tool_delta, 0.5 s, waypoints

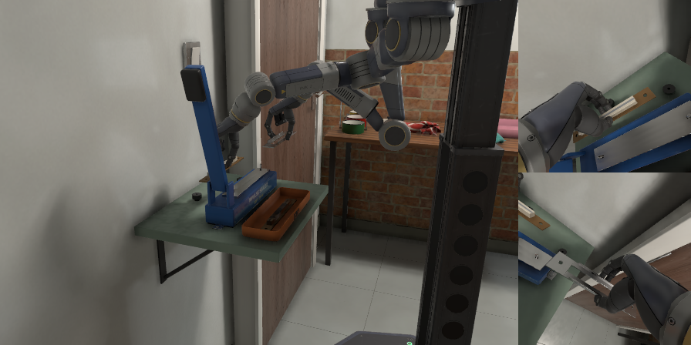R 66 340 1410, 0 100 0, -93 0 37, 33, tips 15 22 124, 24 70 125, 6 70 125, -10 43 56, -22 42 51. L -100 357 1180, 0 100 1, 93 0 -37, 9, tips 15 -34 123, 24 -58 125, 6 -59 124, -10 -41 57, -21 -41 52. Base. Camera 477, 0 31 95, 100 1 0

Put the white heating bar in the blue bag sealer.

R500500499500500500485t501523494i499490498m500487495r500500499l501499501 L537559504500500501491t502485495i498509497m499506498r500498499l500499499 B500500500
